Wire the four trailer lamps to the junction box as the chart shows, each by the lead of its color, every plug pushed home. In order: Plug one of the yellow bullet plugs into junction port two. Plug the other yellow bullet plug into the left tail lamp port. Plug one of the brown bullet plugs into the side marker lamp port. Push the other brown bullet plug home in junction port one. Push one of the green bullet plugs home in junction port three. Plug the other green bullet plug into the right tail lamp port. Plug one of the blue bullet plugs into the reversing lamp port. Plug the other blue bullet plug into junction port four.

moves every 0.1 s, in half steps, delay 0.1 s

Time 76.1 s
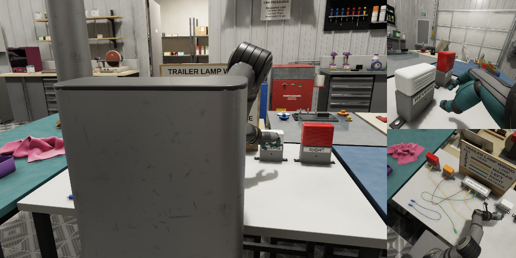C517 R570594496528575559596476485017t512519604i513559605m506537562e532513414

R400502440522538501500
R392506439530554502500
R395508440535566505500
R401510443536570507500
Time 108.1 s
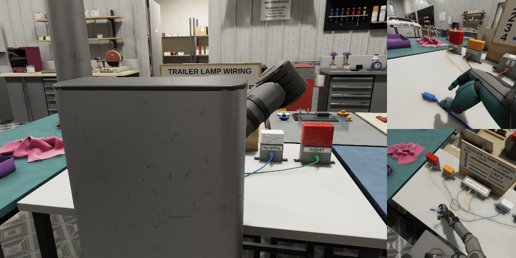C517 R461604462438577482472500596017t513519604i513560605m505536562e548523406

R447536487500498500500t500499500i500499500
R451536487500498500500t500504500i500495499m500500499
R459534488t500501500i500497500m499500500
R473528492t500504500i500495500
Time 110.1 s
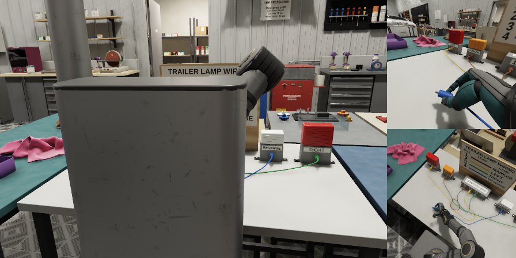C517 R456603464437577487481502598005t513526604i513549606m505537558e537514411

R596478580493574501500t501509498i501491497
R596488575493576501500t501510497m500500498
R595494571493578501500t501511496i502490496m500501498
R595496567495578502500
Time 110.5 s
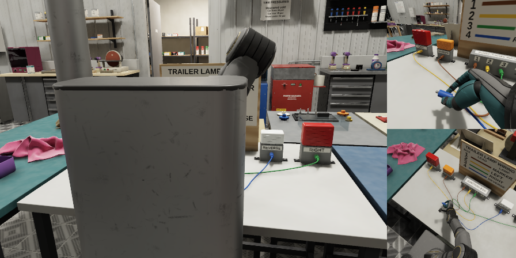C517 R471598477436576508519506598004t513526605i513549605m506537555e529505405

R595496562495580502500t501510497
R596496556494580504500
R595496551494580504500
R596498545496582505500
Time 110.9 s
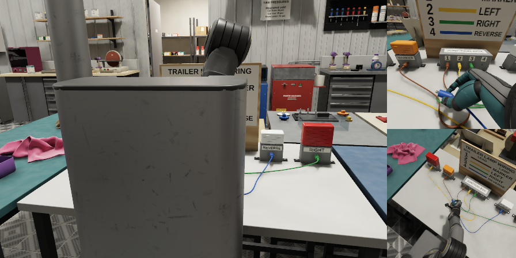C517 R486598488443576531557510581005t513526604i514549605m506538553e516500405

R596498541496582505500
R596502536496582505500
R597502532496580505500
R600506531496580505500
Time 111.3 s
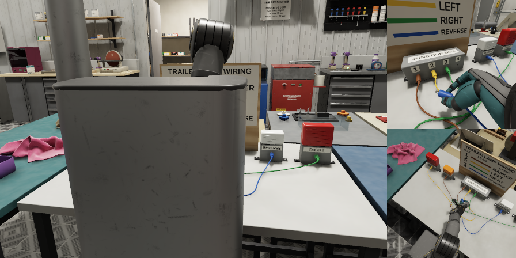C517 R501597495458575551586515549005t513526604i514548605m506538553e509499408

R603510530495580506500
R598522535497578507500
R591536543498572505500
R570546544498558504500
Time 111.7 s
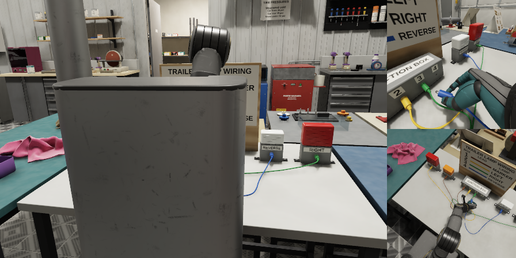C517 R518598501480575563598519508005t513526604i514548605m506538553e509503415

R548548544499542502500
R527540534499524502500
R514526524502512501500
Rt502509498i501492498m500500499
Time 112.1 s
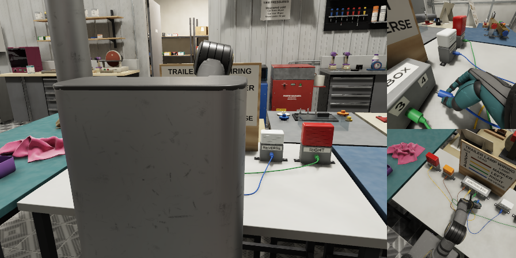C517 R527606508497575566596521481005t513526604i514548605m506538553e512511425

Rt501506499i500496499
Rt501505499i500497499m500500501
Ri500496499m500500502
Rm500499503
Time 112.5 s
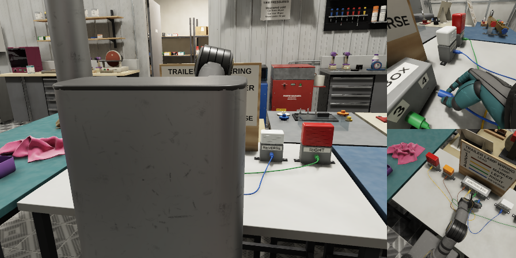C517 R528607509498575567596521480005t513526604i513549606m506538553e512513427

hold
R501500503
R501500512
R504498521
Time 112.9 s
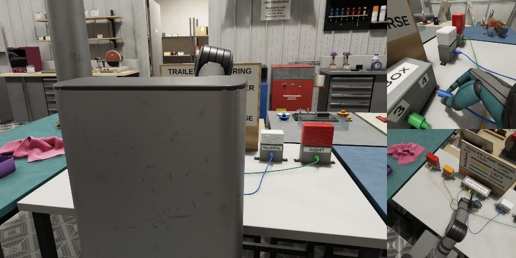C517 R528607509498575567596521480005t514526604i513550606m506537556e512513427

R504498526
R504498526
R504500521
R504498519
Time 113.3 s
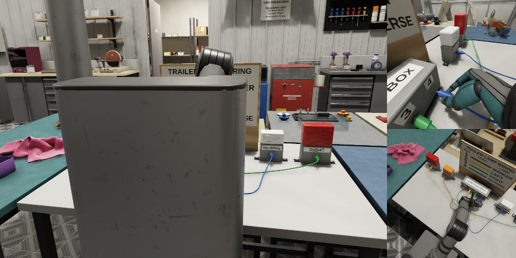C517 R529607513498575566596521480005t514526604i513550606m506537556e513515428

R503500512
hold
hold
Ri501493498
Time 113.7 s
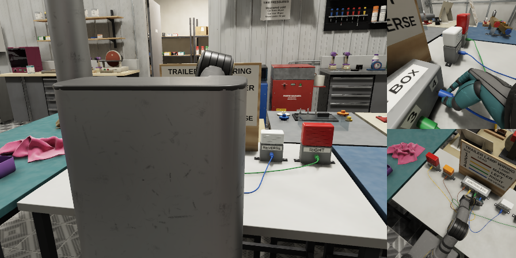C517 R529607515498575566596521480005t513526604i513550606m506537556e513516429

Rt501506498i501492497
Rt501508498i501491497m500501499
Rt502509498i502491497m500501498
Rt502510497i502490496
R500498504t502517494i503483493
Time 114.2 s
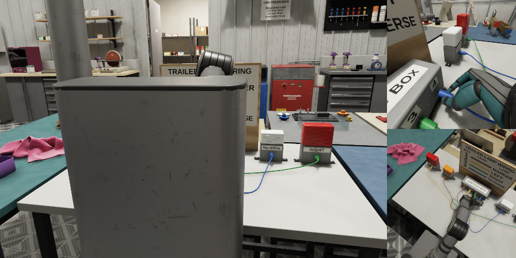C517 R529607515498575567596521480005t513526604i513549605m506537555e513516430

R501498507t503525490i504476488
R502498510t503525489i505475488
R501498512i505475487m500500499
R501498513498500495500
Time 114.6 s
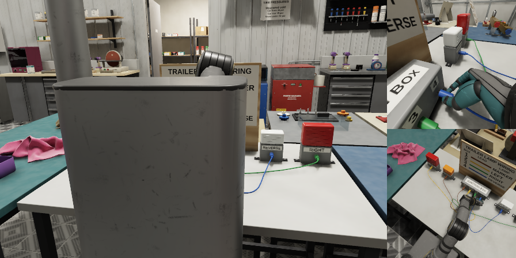C517 R529607515498575566596521480003t513528604i514549605m506538554e513516430

R498498514498500486500i505474487
R497498512495500476500
R499500513496500470500
R497502512494500469500
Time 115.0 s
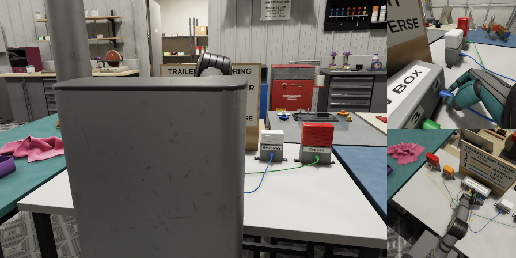C517 R529607516502576565597515479003t512529604i513549605m506538553e512518431

R497504512494500469500e480528524
R494502513494500469500
R492500514495498467500t507523490
R492498514495498467500
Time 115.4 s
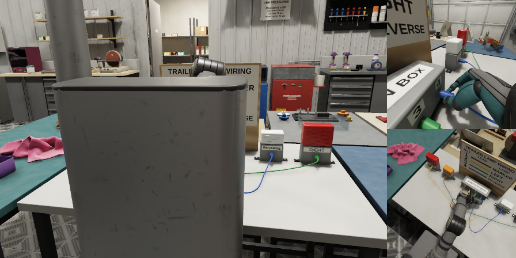C517 R529607516515577562598498478002t511529603i513550606m506538553e508521434

R494498513497498468500
R496500514496500470500
R499504513495500472500
R500504511496500474500
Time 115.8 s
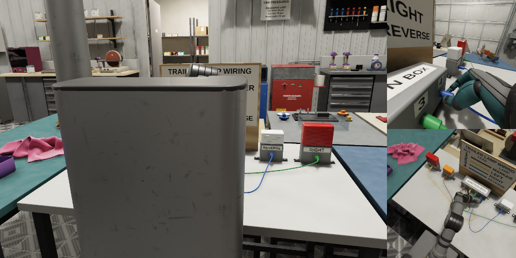C517 R529607517528575560596481479002t512529604i513550606m506538553e504525437

R500504511497498477500
R500502511499498488500
R501500512502498505500
R503498512504500515500
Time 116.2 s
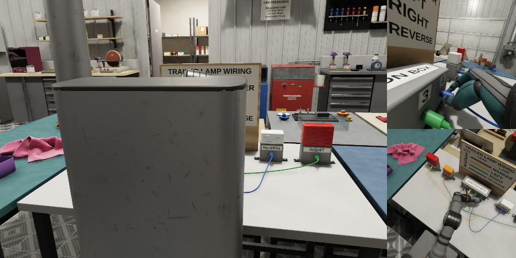C517 R529607518537572558593469480002t513529604i513550606m506538553e501529440

R503498512504500515500
hold
hold
hold
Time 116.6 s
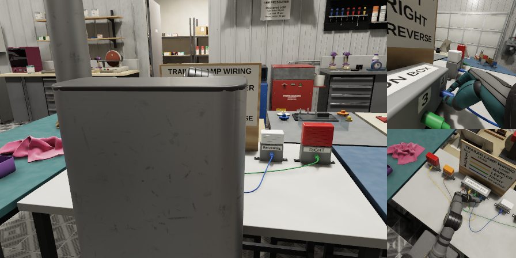C517 R529607518533574559594475479002t512529604i513550606m506538553e503527439

R502500505t506518493i504479491
R502500501t502506498i501493498
Rt500499500i500501500
Rt500499500i500501500
Rt500499500i500502500
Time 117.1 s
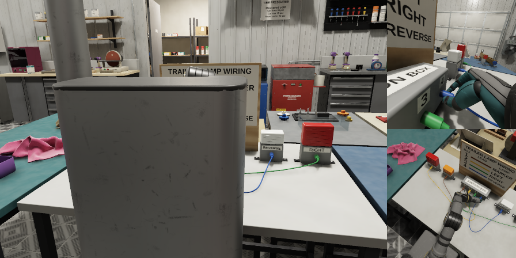C517 R529607518532573560595476479004t512528604i513551606m506538553e503526438

Rt500498500i500502500
Rt501494500i500506499m500500501
Rt501491500i500508499m500500503
Rt501494501i500506500m500499504
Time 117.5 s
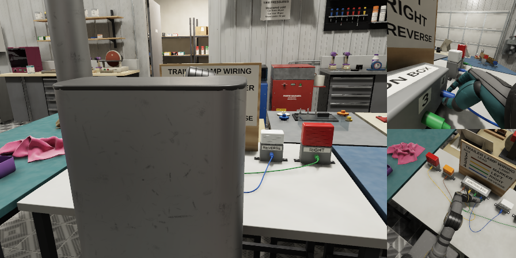C517 R529607518532573560595476479008t511525604i513554606m506538553e503526438

Rm500498506
R501500498m500499506
Rm500500505
hold
